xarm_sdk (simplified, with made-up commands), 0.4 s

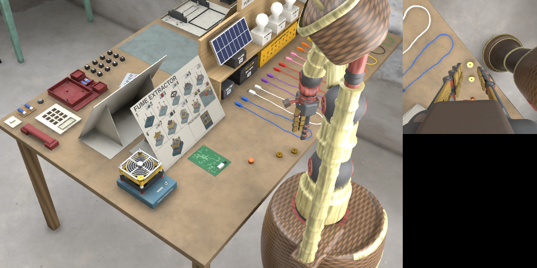R 299 -358 920, 0 0 -100, -81 59 0, 39. Base. Camera -290 1011 2323, 44 -56 -70, -78 -62 0
arm.set_servo_cartesian([298.8, -357.6, 919.8, -179.9, -0.1, -126.3])
arm.set_gripper_position(252)
base.move(0.0, 0.0, 0.0)

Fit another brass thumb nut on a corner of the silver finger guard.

arm.set_servo_cartesian([304.3, -353.1, 905.1, -180.2, -0.1, -108.4])
base.move(0.0, -0.1, 0.0)
